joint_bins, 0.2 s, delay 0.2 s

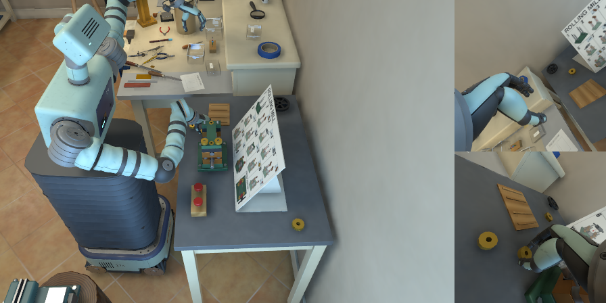R joints 68 7 -67 90 52 -93 87, 438 159 26, 0 0 -100, 85 52 0, 12, tips 13 23 104, 13 57 105, 5 37 55. L joints 114 118 -70 123 128 -100 74, 397 393 382, 0 0 -100, -98 -18 0, 48, tips 13 -9 104, 17 -69 106, 4 -70 105. Torso joints 205. Base. Camera 585 -910 1113, -3 66 -75, 100 4 0

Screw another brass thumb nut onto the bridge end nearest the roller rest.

148 135 144 126 166 126 87 0 128 128 128 128 128 128 128 128 127 128 128 128 128 128 128 128 153 128 128 128 128 128 128 128 128 128 128 128 128 128
